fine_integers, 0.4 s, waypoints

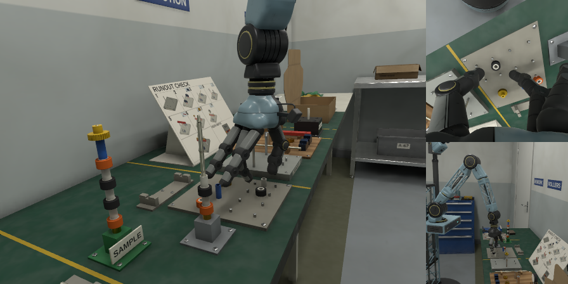R 564 9 833, 1 5 -100, 16 99 5, 53, tips 0 -39 176, 30 124 157, 0 37 178, -30 123 158. Camera 184 495 1079, 72 -64 -27, -68 -73 -7
56368,935,83323,2505,31284,798,5257,0,-3913,17593,3034,12419,15729,0,3674,17802,-3034,12327,15835

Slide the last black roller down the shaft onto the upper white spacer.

56398,901,80301,2490,31293,811,4047,0,-3265,17596,3034,12429,15718,0,3006,17802,-3034,12487,15703
